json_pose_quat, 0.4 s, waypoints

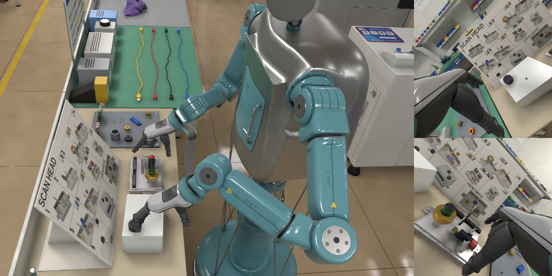R 415 -83 864, 16 -1 -99, 98 -8 16, 71, tips 15 -12 123, 15 106 124, 6 43 74. L 414 317 987, 1 0 -100, -100 6 -1, 96, tips 15 12 123, 21 -106 124, 4 -107 125. Base. Camera 478 917 1775, -19 -74 -64, -98 17 9
{"right": {"position": [0.415, -0.083, 0.864], "rotation": [0.056, 0.733, 0.675, 0.055], "gripper": 0.071, "thumb": [0.015, -0.012, 0.123], "index": [0.015, 0.106, 0.124], "middle": [0.006, 0.043, 0.074]}, "left": {"position": [0.414, 0.317, 0.987], "rotation": [0.003, -0.686, 0.728, -0.002], "gripper": 0.096, "thumb": [0.015, 0.012, 0.123], "index": [0.021, -0.106, 0.124], "middle": [0.004, -0.107, 0.125]}, "base": [0.000, 0.000, 0.000]}

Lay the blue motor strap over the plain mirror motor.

{"right": {"position": [0.421, -0.102, 0.890], "rotation": [0.004, 0.717, 0.697, 0.001], "gripper": 0.041, "thumb": [0.015, 0.010, 0.115], "index": [0.015, 0.086, 0.120]}}
